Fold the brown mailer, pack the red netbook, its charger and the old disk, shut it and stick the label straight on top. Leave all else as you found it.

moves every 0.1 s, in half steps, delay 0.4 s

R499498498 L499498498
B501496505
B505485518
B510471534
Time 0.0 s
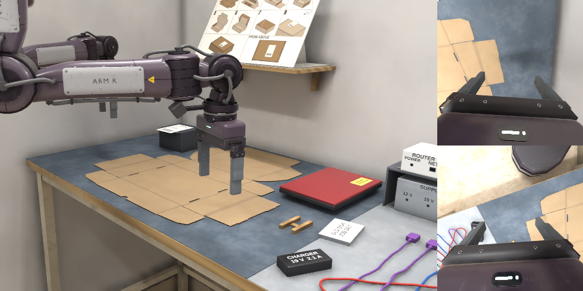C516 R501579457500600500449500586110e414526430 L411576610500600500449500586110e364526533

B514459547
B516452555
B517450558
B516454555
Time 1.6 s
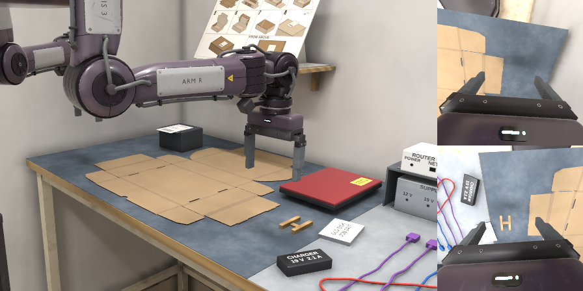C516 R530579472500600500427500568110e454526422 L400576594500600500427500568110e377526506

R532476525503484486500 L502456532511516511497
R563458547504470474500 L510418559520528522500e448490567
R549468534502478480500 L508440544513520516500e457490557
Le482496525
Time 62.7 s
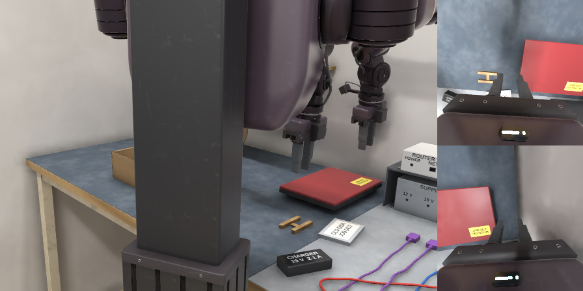C516 R608587559505599516571486569030e606487478 L551587504495600502572502570030e493485528

R495546498500502500500e484536513 L496546500503502501500e510534494
R494530496e488524512 L495532498e504528498
R492516497499500498500e489520511 L492520497
R496502500 L497506499
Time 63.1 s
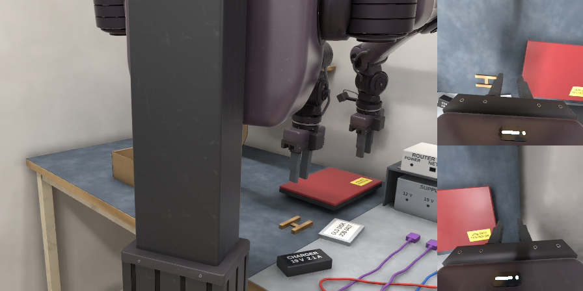C516 R607595558505599515571486569030e605494480 L550596504494600503572502570030e495489527

L497502499
hold
hold
R498510496 L497510499
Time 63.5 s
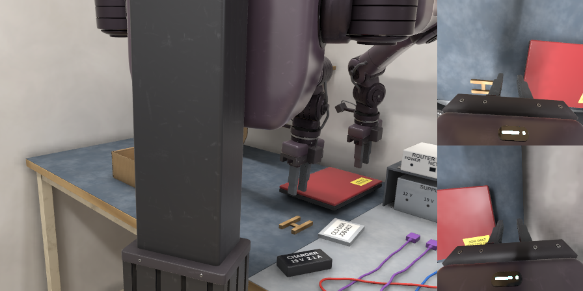C516 R606600558505599515571486569030e604497481 L549601504494600504572501569030e496494527

R497522497 L497524499
R497528497 L498528501
R496526495 L501526502
R489514489 L505516507
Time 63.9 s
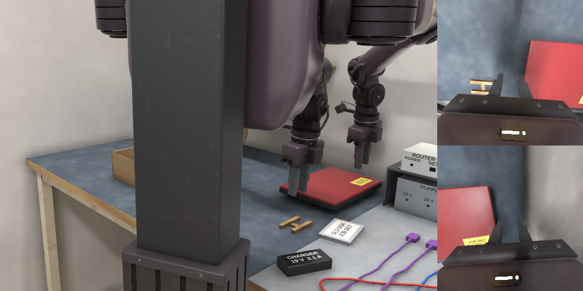C516 R606601558505599515571486568030e604497481 L549602504494600504572502569030e496494527

R485502485 L511504511
R481496482 L514498512
R480496483 L514498512
R480498484 L512498512
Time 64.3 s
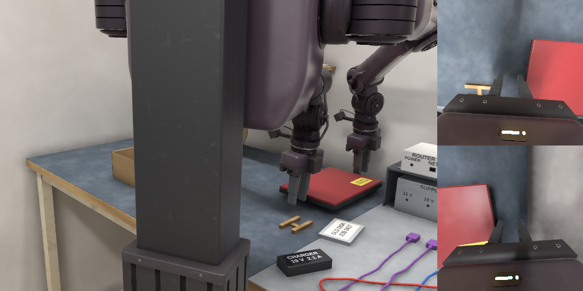C516 R606607558505599515571486569030e602501481 L550608504494600504572502569030e497497526

hold
L509496511503500497500
hold
hold
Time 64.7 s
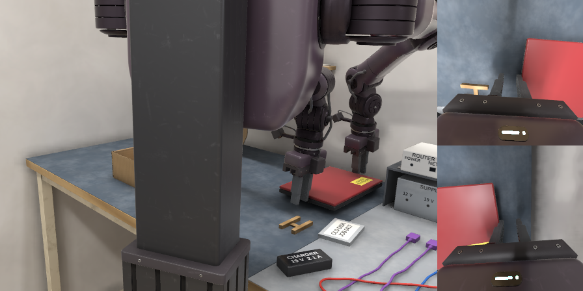C516 R604606556507598516571484568026e605500480 L552608506493600503572503569026e498498525

hold
R482494488 L509492511
R482490488 L509486511
R483486490 L511480511
R482480488 L508472510
R474454480 L502446504
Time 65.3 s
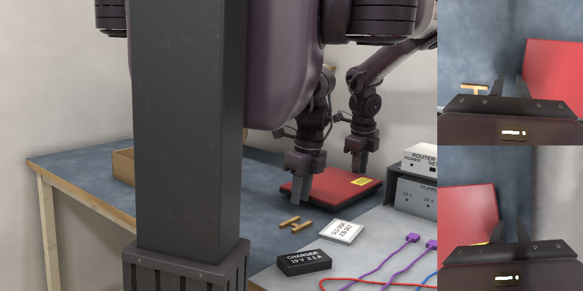C516 R604606556507598516571483568026e605499479 L552608506492600502573504569026e499498525

R467428473495500504500 L494422496e484444509
R458426457496504506500 L479420487505504496500e477444512
R450440437494508507500 L463434474505508496500e471460514
R441460416492514508500 L447452462504512494500e466468517
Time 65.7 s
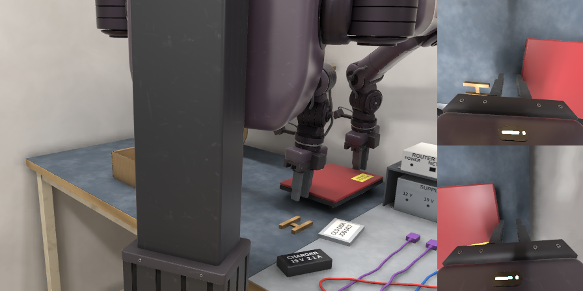C516 R604601555507598516571484568026e607495478 L551602505492600502573505569026e497495526

R434474400492518508500 L435466454504516494500
R432482394492520508500 L429474456504520494500
R435484397493522509500 L434478463504522494500
R443488405493526509500 L442480475502526495500
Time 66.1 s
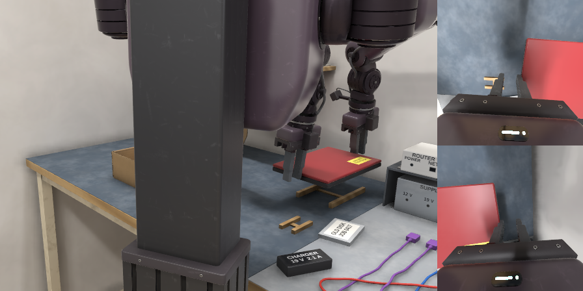C516 R597588544506599515576486563026e614487470 L541590498492600503577504564026e491485529

R450492412493528509500e521502467 L448484489502528495500
R458494420494530511500e517500469 L457488505504530494500
R460496426494534511500 L467490518503534492500
R464498430494536511500 L473490529503536492500
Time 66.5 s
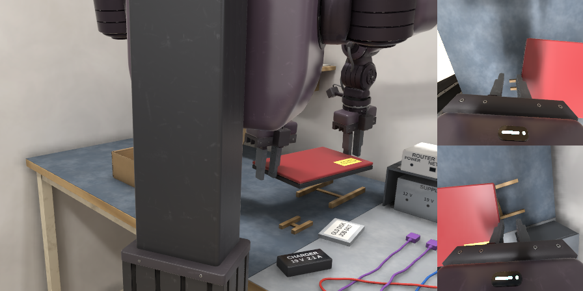C516 R587585524505599512586490549026e622486460 L525586488494600504587504550026e485483532

R462498436496534510500 L479492533503536492500e450476510
R463498442495530509500 L486494530503532492500
R464498450495526509500 L494494526503528492500
R467498462498520510500 L502492521503520492500
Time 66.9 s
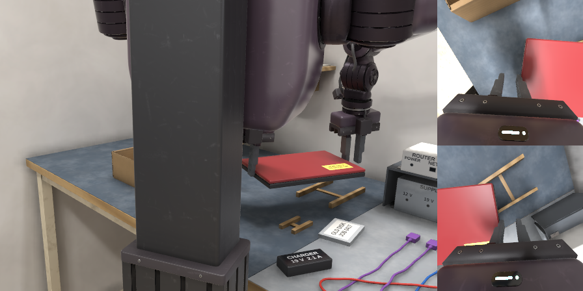C516 R583584509503600509597494525025e626487452 L513585490495600505597503526026e475480535

R472496475499512509500 L508492514503512492500
R476494489499506507500 L513494505503506492500
R479496496 L518494501
hold
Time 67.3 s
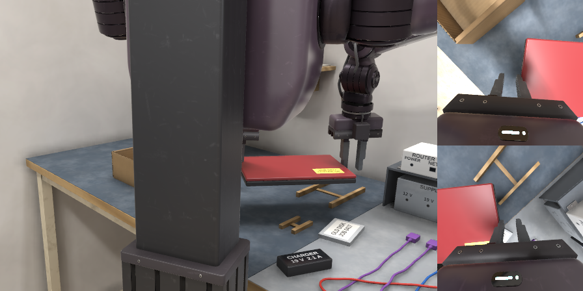C516 R580585499503600508600497505025e628488448 L507585495497600506600503505025e467477536

hold
hold
B498505498
B495513494
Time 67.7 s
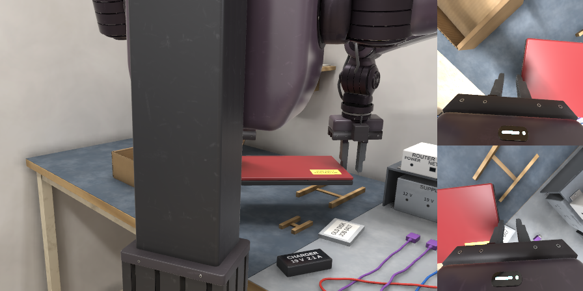C516 R579585498503600508600497501025e628489447 L507585496497600506600503503026e466477536

B492522489
B489531486
B486539483
B483546479
B482552476
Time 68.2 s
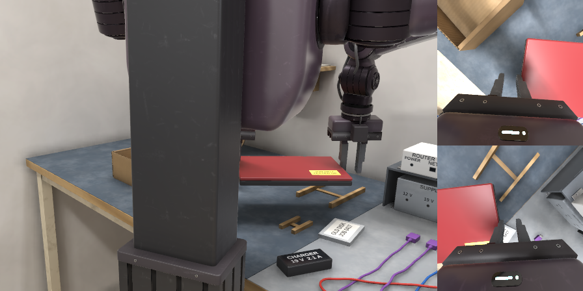C516 R577585497502600508600498500025e623489445 L505585496496600506600504501026e463477537

B480556474
B479559473
B478562472
B478564471
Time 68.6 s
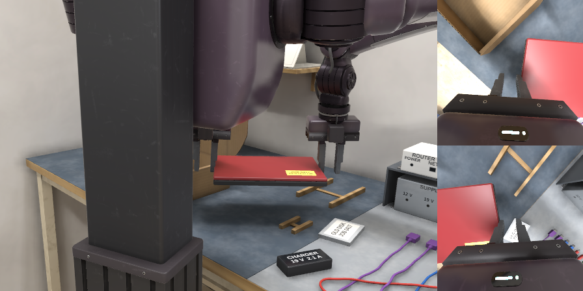C516 R561585493503600507600497494025e603489439 L488585497497600506600503496026e448476540

B478563471
B479561472
B480558473
B482554475
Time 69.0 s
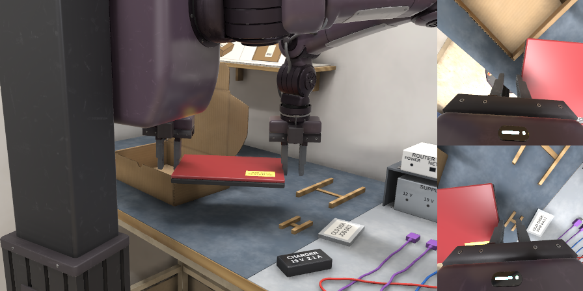C516 R541585490504600507599497487025e582489434 L469585499497600507599503488026e435476545

B483548478
B485541481
B488534485
B491526488
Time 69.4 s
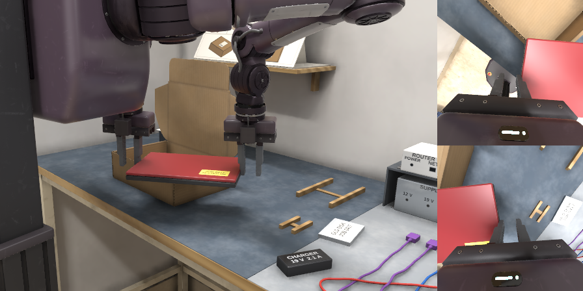C516 R514585489505600507597497477025e548489428 L444585504498600507598503478026e413477554

B493517492
B496508496
hold
hold
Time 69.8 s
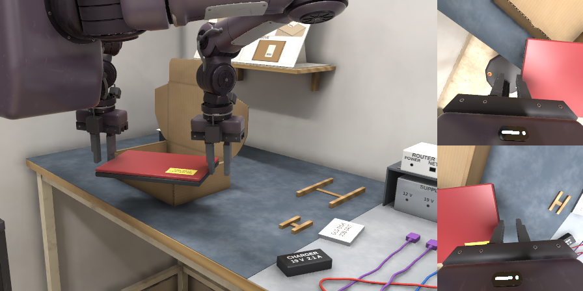C516 R500585489505600506596497472025e534489427 L431585508499600507596503474026e404477558

hold
hold
hold
hold
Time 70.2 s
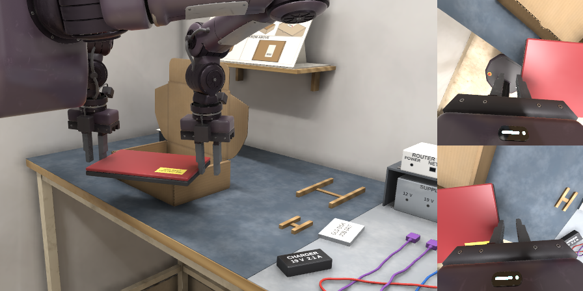C516 R497585489505600506596497471025e529489426 L427585509499600507596503472026e401477560

hold
hold
R453494513500512506500 L503494533499514492500
R424494521500526506500 L486494571499530492500
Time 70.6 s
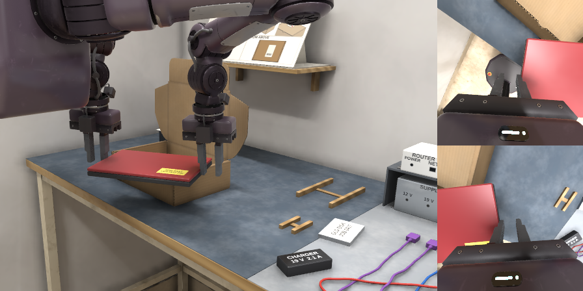C516 R497585489505600506596497471025e529489426 L428585509499600507596503472026e402476560

R408494528502530506500 L478492587496534491500e373498538
R404494530502532506500 L480492587498534490500e359528537
R406494529503532507500e478490583 L485492582499534492500e365538524
R408496528505532507500e470484584 L489494578499532492500e378532508
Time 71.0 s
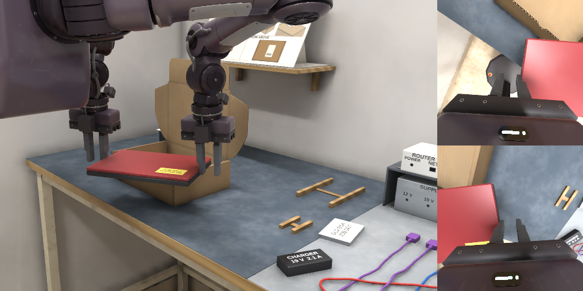C516 R494585489505600506593497464025e528489432 L426585515499600507594504465026e391475564

R417494529505530507500e466488579 L495494565499530492500e402528498
R425494529505524507500e466482569 L498492551498526494500e426520494
R441494525505518507500e473486548 L502492532498520494500e450508495
R458494520505512507500e484496529 L506494515497514493500e469502493
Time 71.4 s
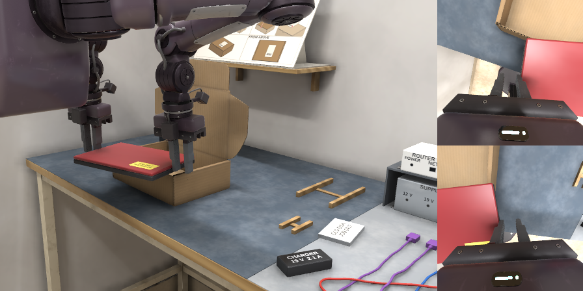C516 R477585494507600504581497442025e523488450 L418585535501600506582503442025e362481569

R474492515 L511494500e488500496
Le497502499
R486494513
hold
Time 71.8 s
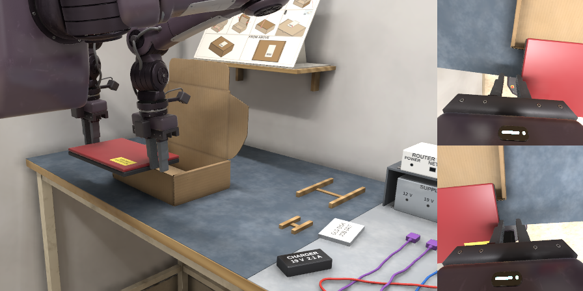C516 R465585497508600502570496429025e517485462 L414585548502600506571503430026e351484567

R490494517 L518492490
R518494542 L546494516
R549494570 L574494543498500494500
R566494585507498506500 L588494554
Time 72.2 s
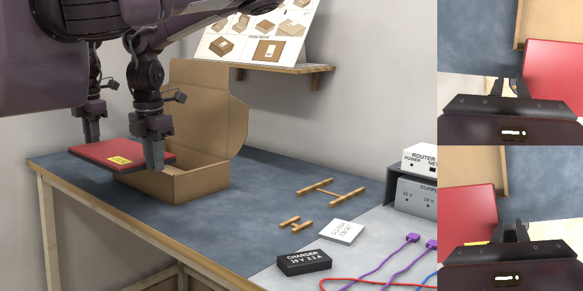C516 R465585497507600502570496428025e517485462 L414585549502600506570503429026e350484567

R567494587 L590494555497500493500
R563494584506498504500 L587494552497500493500e562496502
R555496579506496504500 L581496548497500493500e561496500
R536504559 L561504531
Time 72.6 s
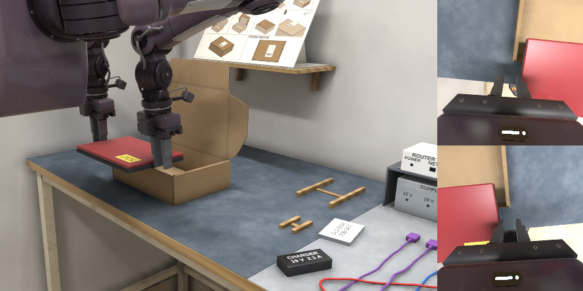C516 R471585504507600502570496428025e518485461 L420585555502600506570503429026e356483568

R514516539 L541516511
R497524523 L526524495
R489528515 L519528488
R486530513 L515530485
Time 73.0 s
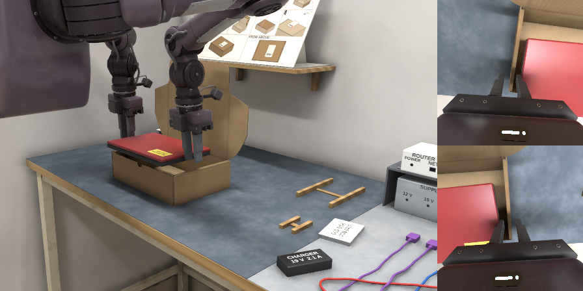C516 R489586521507600502571497429026e517486462 L437587572502600506571503430026e371483569

R486532513e494516511 L515532485
R486536513 L515536485
R486540513 L515540483
R485544511 L515544485
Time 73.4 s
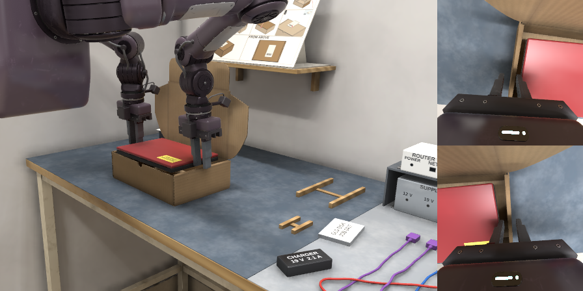C516 R491594523507600503571497429026e516490464 L440594574502600506571503430026e374487570

R485544511 L515546483
R483534511 L515534483
R484520513 L515518485e504528498
R484504513 L515504485
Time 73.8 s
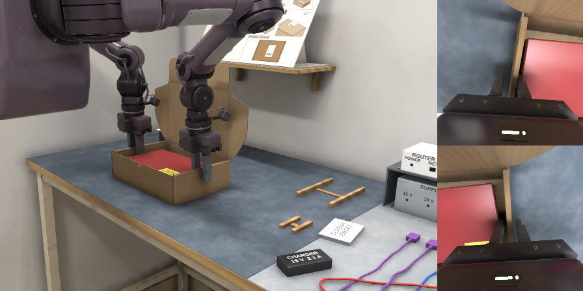C516 R492604523507600503571497429026e515495466 L440604574502600506571503430026e377493570

hold
hold
R486494513504500505500 L516494487
R488488512 L519488488
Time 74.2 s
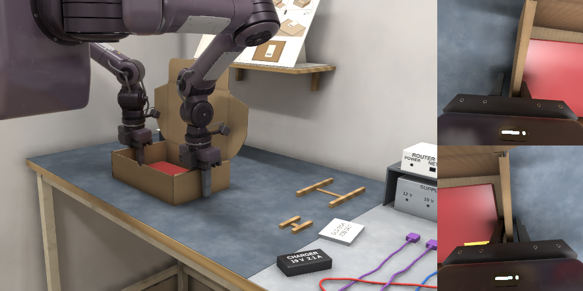C516 R491611523507600503571497429026e514499467 L440611574503600506571503430026e377498570

R488488514504502505500 L524488490498504494500
R488488512 L524488490
R487490510506502504500 L523488488496504495500
R488492512506502504500 L523490488496506495500
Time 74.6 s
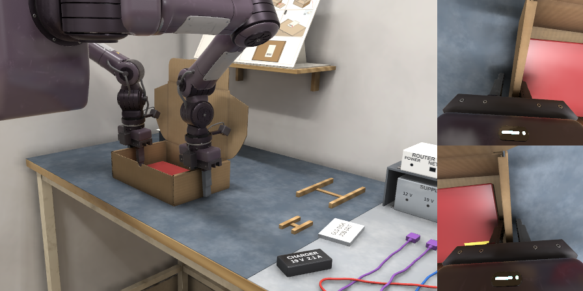C516 R492610523507600503570497429026e514499467 L440611574503600506571502430027e377498570

R488498512 L521498489
R486504513504500505500 L519504488
R486502513 L517502484
hold
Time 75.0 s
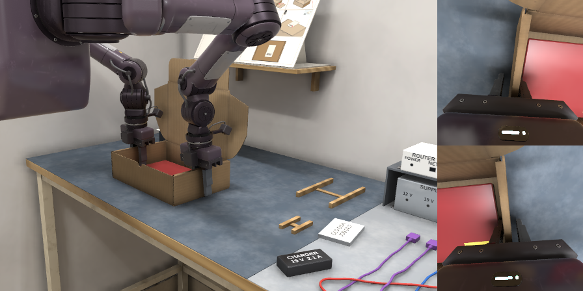C516 R492610523507600503569497428026e515499466 L442610576503600506570502429027e378498570

hold
R488500507 L511500489
R490500502504500505500 L505500491
R493498499 L502498495498502496500
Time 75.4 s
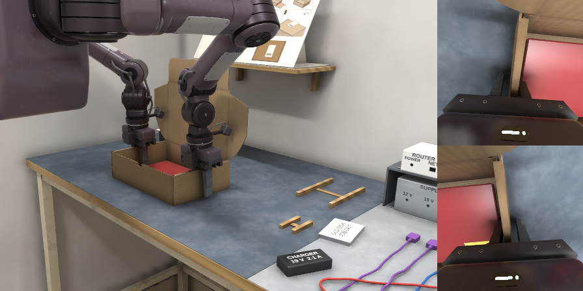C516 R492611523507600503568497427026e515499467 L442611576503600506569502428026e380498569

R493494494 L498496496
R493482494 L498484496498502496500
R496464500 L500466496
R493442503 L503448492
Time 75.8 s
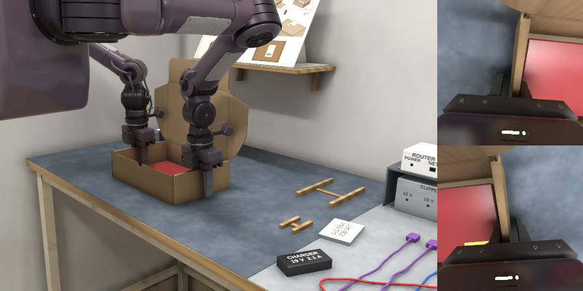C516 R492611523506600504568499427028e516499465 L442611576504600505569501427029e378498569

R490422506 L506434489
R491412499500502500500e500450496 L505418491
R484414494500506500513 L504412490500498500510
R455438482499516503500 L514432470499496503500
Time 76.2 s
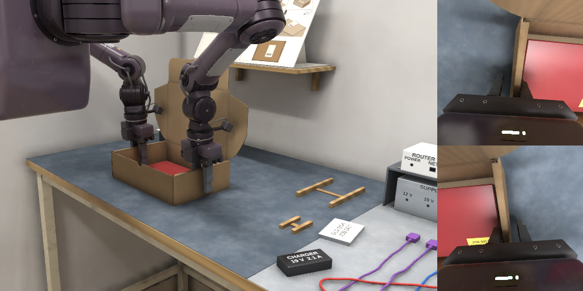C516 R492606523505600504568500427030e517497464 L442606576505600505568500427030e376496570

R424468469498526505527 L527458445499492503525
R409486464496532506500 L539478427497490503500
R401494461495534504531e479500533 L543492417497488503521
R399496460496536506500e470486541 L546498409497486503500e569502484
